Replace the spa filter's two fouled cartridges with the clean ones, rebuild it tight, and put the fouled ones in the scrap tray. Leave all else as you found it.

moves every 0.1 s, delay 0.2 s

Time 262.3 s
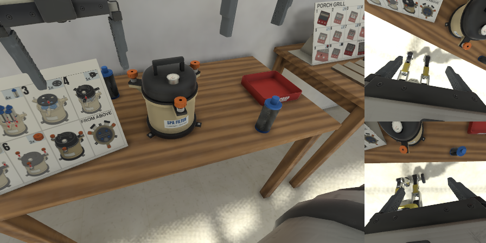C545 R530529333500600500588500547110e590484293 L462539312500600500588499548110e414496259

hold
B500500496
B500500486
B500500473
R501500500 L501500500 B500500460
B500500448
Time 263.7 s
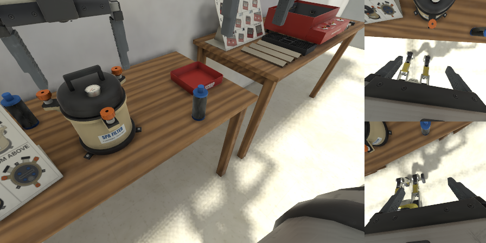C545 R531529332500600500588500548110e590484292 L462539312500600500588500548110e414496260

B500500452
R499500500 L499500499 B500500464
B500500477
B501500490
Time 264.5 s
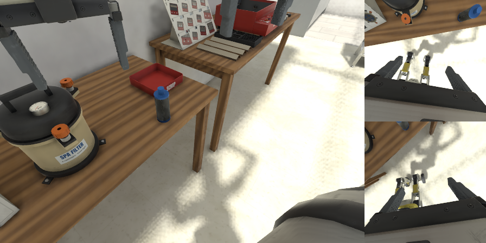C545 R530528333500600501588500548110e590484292 L462539312500600501588500548110e414497259

B555500500
R500500500 B553500500
B545500499
B532500500
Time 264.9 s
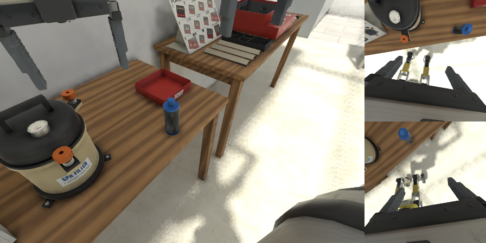C545 R530529333500600500588500548110e590484293 L462539312500600500588499548110e414496259

B516500500
B506500507
B508500521
B518501539
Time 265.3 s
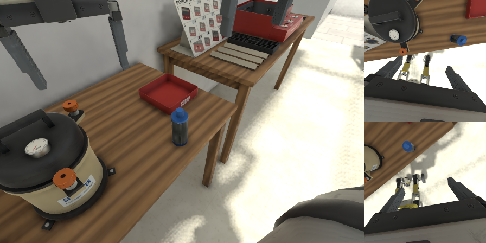C545 R531529333500600500588500547110e590484292 L462539312501600500588499548110e414496259

R497501502 L497501502 B526501553
R497501502 B530502561
L499500499 B530501560
B526501552
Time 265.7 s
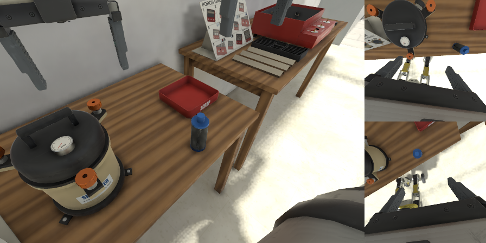C545 R530529333500600500588500548110e592484289 L462539312500600500588500548110e415496260

B519501538
B510501520
L502499499
R503500499
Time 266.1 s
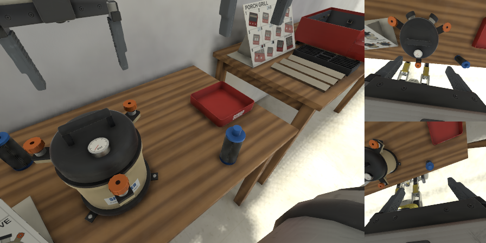C545 R530529333500600500588500547110e591484291 L462539311501600500588499547110e414496259

hold
R500500500
hold
hold
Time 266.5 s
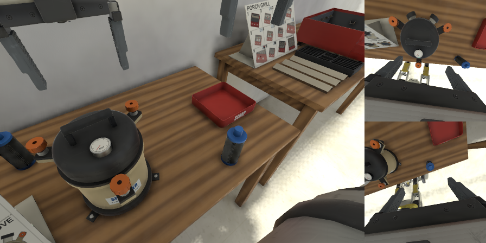C545 R531529333500600500588500548110e590484293 L462539312500600500588499548110e413497259

hold
hold
R501500501500501501500
R502499502500503502500
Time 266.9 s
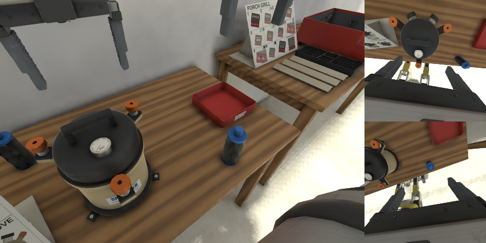C545 R530529333500600500588500548110e590484293 L462539312500600500588499548110e413497259

R504498504501506503500
R506498506501508505500
R509497507501511507500
R511497509501514508500e514508492
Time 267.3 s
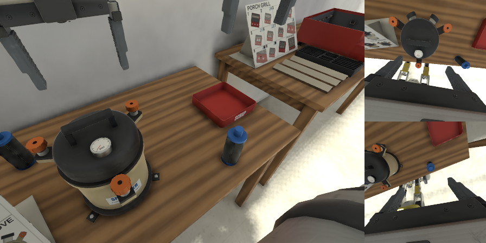C545 R532528334497600501591503542110e591485292 L462539312500600500588499548110e413497259

R512497511501516509500e514509491
R512496512501517511500e517514492
R513497513500519513500e519519493
R514498515499521515500e520521493
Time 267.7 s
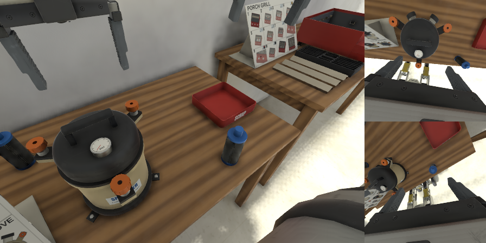C545 R536527338484599505596514522110e597489290 L462539312500600500588499548110e413496259

R514500516498522516500e519524494
R512501516497523517500e518528496
R510502517495523519500e517531498
R507503518493522520500
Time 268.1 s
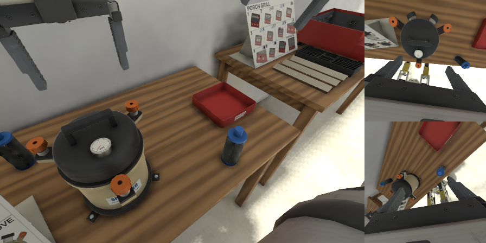C545 R542526344464593511593537491110e605498287 L462539312500600500588499548110e413496259

R503505519492521521500
R498506520490520521500
R492506521488519521500e503535511
R485505521486517521500e499537516
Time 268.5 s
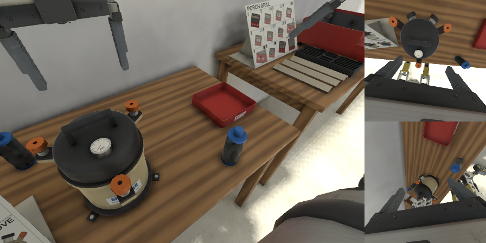C545 R545528352442580517569559459110e611512287 L462539312500600500588499548110e413497259

R478504520485515521500e495535521
R471502519484513520500e490531522
R464499517483511519500e485527525 Le500501500
R458495516483508518500e481521528
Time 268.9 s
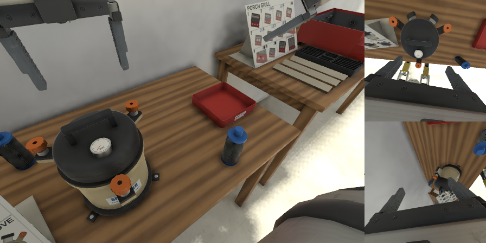C545 R537530361424562519536564433110e611527293 L462539312500600500588499548110e413497259

R452491512484505515500e476515530
R451499506484501508500e473509530
R454513498487495498500e472502528
R460524492491491490500e471498526
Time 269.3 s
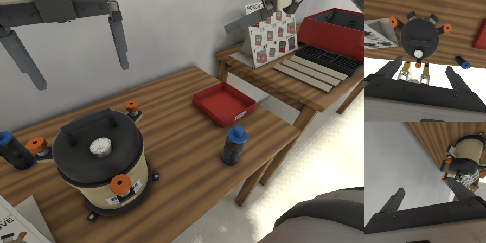C545 R519528367412546513514551415110e603537305 L462539312500600500588500548110e413497259

R465527488493488485500e471491524
R469525487495488483500e470488522
R473521488498489482500e470484519 Le500500500
R478518488499491481500e471480516 Le500500500
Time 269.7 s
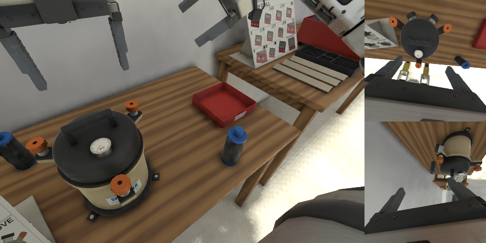C545 R502537364420560494533535412110e590536317 L462539312500600500588500548110e413497259

R484514490500492480500e472477513
R489511493502493479500e474475509
R493508495503495480500e475474507
R497504497504497480500e477474504
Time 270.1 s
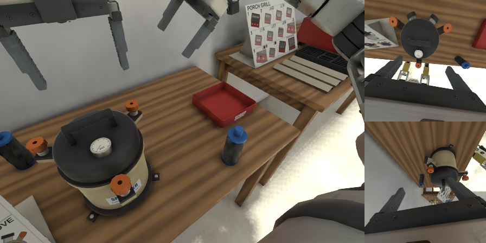C545 R493544359442580483553521418110e578528324 L462539312500600500588500548110e413497259

R501500499505498481500e478473502
R504498501506499482500
R507496503506500484500e484477498
R508494504505501486500e486476496
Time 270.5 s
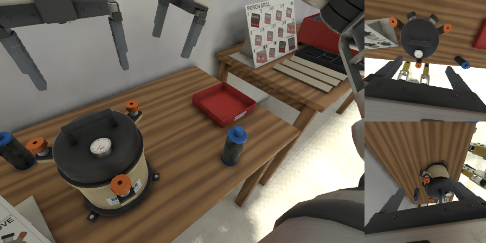C545 R492546358469594487561509421110e567517327 L462539312500600500588500548110e413497259

R508492504505501487500e488479495
R507492503505502488500e489483496
R507492503505502490500e492486496
R506493503504502493500e494489496
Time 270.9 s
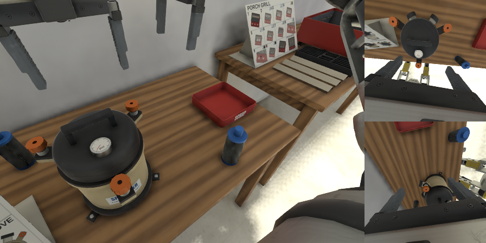C545 R495543360489599494561502421110e561507325 L462539312500600500588500548110e413497259

R505495502503501495500e496492497
R503497502502501497500e497495499
R501499501501500498500
hold
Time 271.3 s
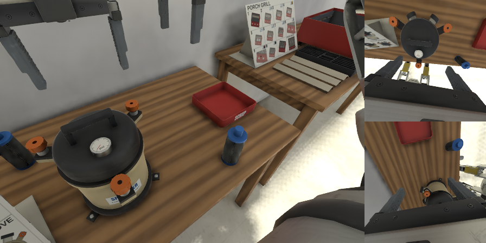C545 R498540361499600500559500419110e558502324 L462539312500600500588500548110e413497259

R500500500
hold
hold
R492504495499521500460 L502504495500522500460
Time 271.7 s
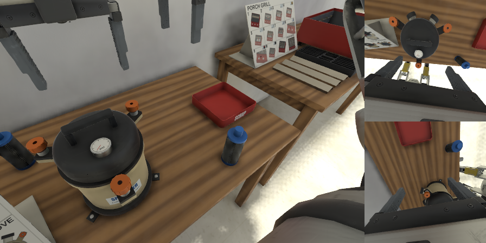C545 R498540361500600500559500419110e558502324 L462539312500600500588500548110e413497259

R483508490499542500460 L504509489500545500460
R479511488500551500460 L504511486500554500460e492512502
R479511488500552500500e488493498 L504510487500555500474e493511501
R480510488500553500500 L505510487500556500500e494511502
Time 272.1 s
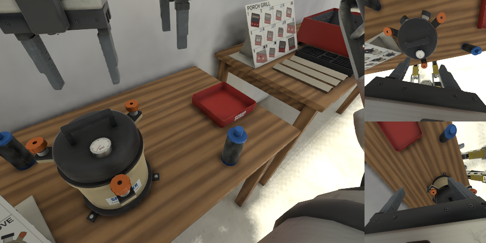C545 R493542358500600499524499403110e556502324 L463542309500600500600500507070e412499260

R479509489500553500500 L505510487500556500500
R479510489500553500460 L504510487499556500500
R480511489500553500478 L504510487499556500500
R480511489500554500500 L505510488500556500500e496513503
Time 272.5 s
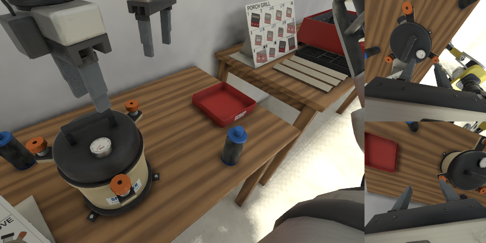C545 R484547353500600499449500414070e550499323 L465546303500600501573500432048e408504260

R480511489500554500500 L505510487500556500500e496503498
R480512489500553500500 L505511487500556500500e496502498
R481514489500553500500 L504511488500557500500e497508501
R482515490500553500500 L504511488499557500500e497514503
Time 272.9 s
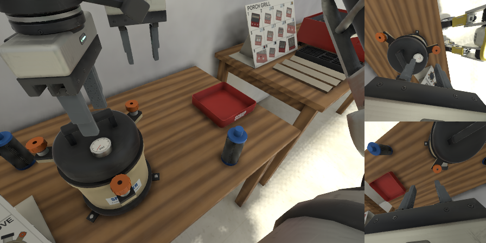C545 R477551349500600499406500467048e544497322 L467549298500600500510500400048e406509261

R483516491500554500500 L504512488499556500500e497513502
R485518492500554500500e482494493 L505512488500556500500e497504499
R487520493500552500500e485499497 L504512489500556499500e497504499
R491521495500545500500e491506502 L503512489500556500500e497511502
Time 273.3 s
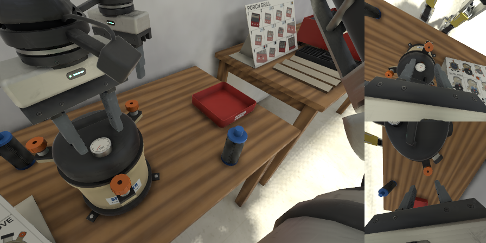C545 R468558345500600500415500552048e537495320 L469555292500600500425500434048e405514262

R496521497499535500500 L504513491500556500500e497517503
R499513499499520500500 L504514492499556500500e499518504
R500504499500507500500 L503515493499555500500e499516503
L501517495500548500500
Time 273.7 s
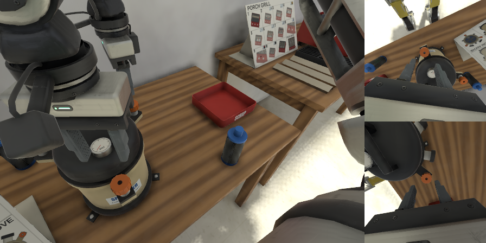C545 R465567343500600499458501591048e532496320 L470561288500600500401500510048e404518262

L501516498500538500500
L500510499500522500500
hold
hold
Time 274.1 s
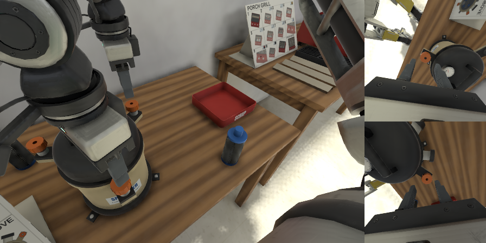C545 R465567343500600500461500592048e532496320 L471567286500600500426500568048e404525263

L500500500
R500502501 L500502501
R500513502 L500513502
R500524503500501500500 L501524502
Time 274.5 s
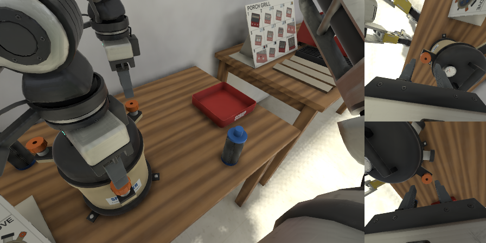C545 R465567343500600500460500592048e532496320 L471568286500600500428500569048e404526263

R500531503 L501530502
R500531502 L501530502500499499500
R500525501 L500524501
R500516500 L500516500
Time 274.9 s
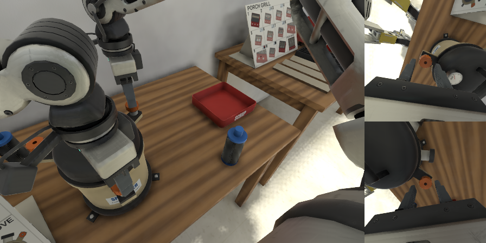C545 R465578344500600499461500592048e530500322 L471578287500600500428500569048e403531264

R500508500 L500508500
hold
hold
hold
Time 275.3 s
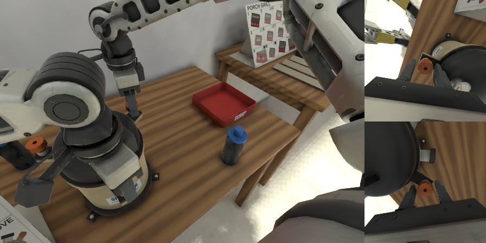C545 R465584344500600499461500592048e529503323 L471584287501600500427500569048e403535263

R501499500500501500460 L500500500500500500460
R501499500500501500460 L500500500500500500460
R500500500500500500460 L500500500500500500460
R500500500500500500490 L500500500500500500490
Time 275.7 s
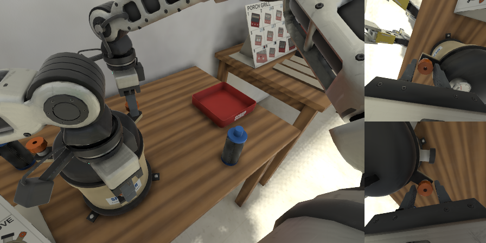C545 R465584344499600500462500592034e529503323 L471584287501600500427500569035e403535263

R500500500500486500490e502507504 L500500500500487501490
R500500500500463500490e506514508 L500500500500463501490
R500500500500446500500 L500499500500446500500
R500500500500440500500 L500499500500440500500
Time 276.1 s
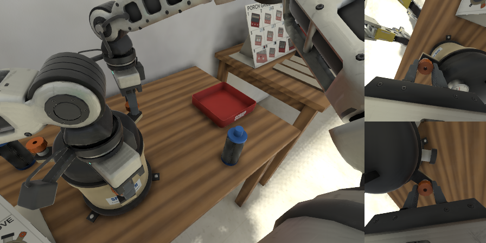C545 R465584344500600500449500586034e530504324 L471584287500600500418500558034e403535263

R500500500500439500500 L500499500500439501500e501496501
R500499500500440500500 L500499500500439501500
R500499500500440500500 L500499500500439501500
R501499500500439500500 L500499500500440501500
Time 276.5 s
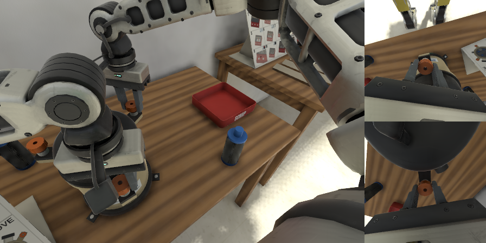C545 R465584344500600499401500516034e532510326 L471584287500600500403500474034e403535263

R501499500500439500500 L500499500500440501500
R501499500500439500500 L500498500500439501500e501495501
R501499500500439500500 L500498500500439501500
R501499500500440500500e502504501 L500498500500439501500
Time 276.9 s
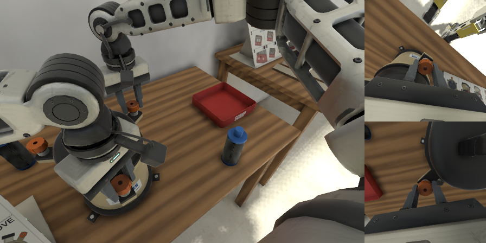C545 R465584344501600500426500433034e534514328 L471584287501600500459500409034e403535263

R501499500499440500500 L500498500499439501500
R501498501499439500500 L500498501499439501500
R501498501499439500500 L500498501499439501500
R501498501499440500500 L500498501499439501500
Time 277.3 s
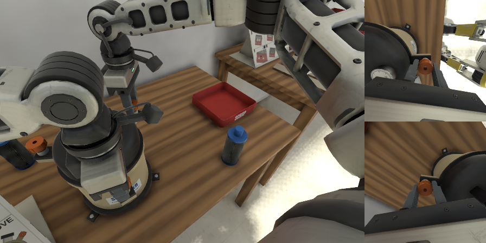C545 R465583344501600500494500400034e534516328 L471583287501600500536500407034e403534263

R501498501499440500500e502503501 L500498501500439501500
R501498501499439500500 L500497501500439500500
R501498501499439500500 L500497501500439500500e501495501
R501498501499440500500 L500497501500439501500
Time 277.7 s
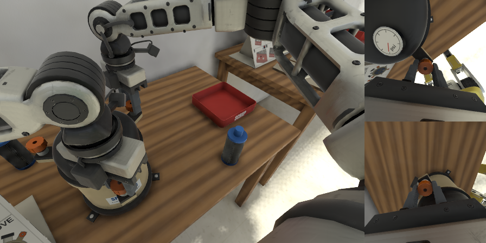C545 R465583344500600501581500442034e535519329 L471584287500600500598500480034e403534263

R501498501499440500500 L500497501500440501500
R500498501499439500500 L500497501500440501500
R500497501500439500500e499500500 L500497501500439501500
R500497501500440500500 L500497501500439501500e500494500
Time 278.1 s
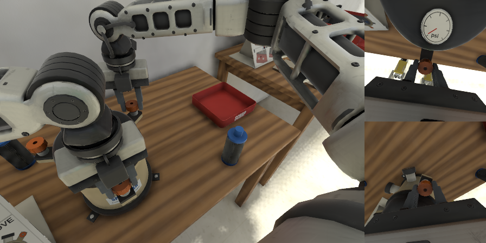C545 R465584344500600501596500527034e536521330 L471584287500600500577500563034e403533263

R500497501500453500500 L500497501500452501500
R500497501500476499500 L500497501500476501500
hold
hold
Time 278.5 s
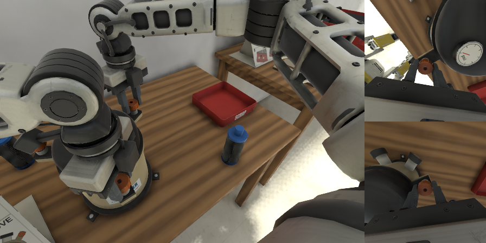C545 R465583344499600500552500585034e536522330 L471583287501600500513500599034e403531263

R500497501500501500514 L500497501500500501514
hold
hold
L499500499
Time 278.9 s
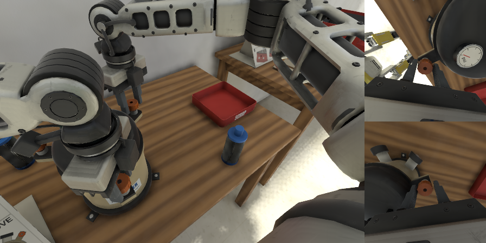C545 R465582344499600500551500586048e536522330 L471582287501600501511499599048e403531263

R500501500500504499500 L499500499499505500500
R500500500500525499500 L500500499499525500500
R500500500500547500500 L500501500500547500500
R500500500500558500500 L500501500500558500500
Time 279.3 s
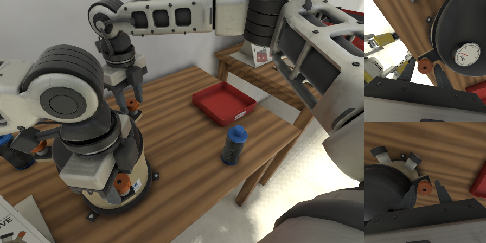C545 R465582344500600500556500583048e536521330 L471582287500600500518500598048e403531263

R500500499500560500500e500493499 L500500500500560500500e500500501
R499500499500561500500 L500500500499561499500
R500501500500561500500 L500500500499561499500
R500501500500560500500 L500501500500560500500
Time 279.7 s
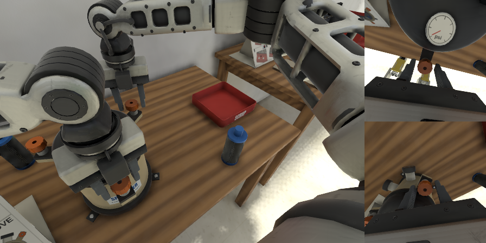C545 R465583344500600500599500513048e535521329 L471583287500600500585500552048e403532263

R500500500500560500500 L500500500500560500500
R500499500500561500500e499492498 L500500500500561500500e500499500
R500500501500561500500 L500500500500561500500
R500500500500561500500 L500500500500561500500
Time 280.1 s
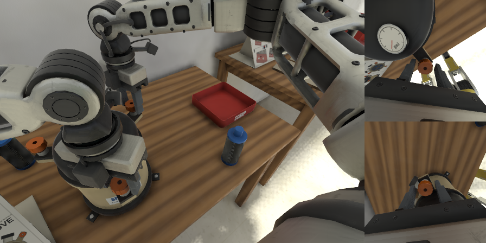C545 R465583344500600500572500431048e535519329 L471583287500600500594500467048e403534263

R500500500500560500500 L500500500500561500500
R500500500500560500500 L500500500500560500500
R500500500500561500500e498492498 L500500500499560500500
R500500500500561500500 L500500500499561500500
